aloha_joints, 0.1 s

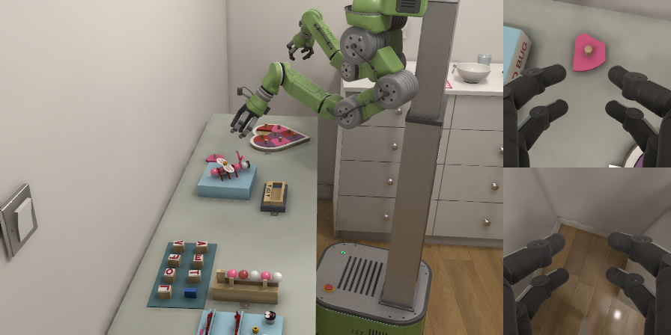R joints 34 -10 69 66 20 -104 140, 501 -562 215, 37 -52 -77, -82 -57 -1, 35, tips 18 -26 146, 18 26 146, -18 26 147, -18 -26 147. L joints -20 -45 85 67 5 -98 162, 509 144 122, 54 25 -81, 41 -91 0, 36, tips 18 25 146, 18 -26 146, -18 -26 147, -18 26 147. Torso joints 659. Base. Camera -210 1834 899, 33 -83 -45, -93 -36 -1
[-0.355, -0.784, 1.492, 1.176, 0.090, -1.707, 2.831, 0.28, 0.018, 0.025, 0.146, 0.018, -0.026, 0.146, -0.018, -0.026, 0.147, -0.018, 0.026, 0.147, 0.601, -0.182, 1.209, 1.146, 0.346, -1.822, 2.441, 0.28, 0.018, -0.026, 0.146, 0.018, 0.026, 0.146, -0.018, 0.026, 0.147, -0.018, -0.026, 0.147, 0.659, 0.000, 0.000, 0.000]

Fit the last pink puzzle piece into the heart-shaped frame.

[-0.347, -0.776, 1.489, 1.169, 0.094, -1.703, 2.822, 0.28, 0.018, 0.026, 0.146, 0.018, -0.026, 0.146, -0.018, -0.027, 0.147, -0.018, 0.026, 0.147, 0.593, -0.177, 1.207, 1.142, 0.338, -1.823, 2.447, 0.28, 0.018, -0.026, 0.146, 0.018, 0.026, 0.146, -0.018, 0.026, 0.147, -0.018, -0.026, 0.147, 0.659, 0.035, 0.014, 0.001]
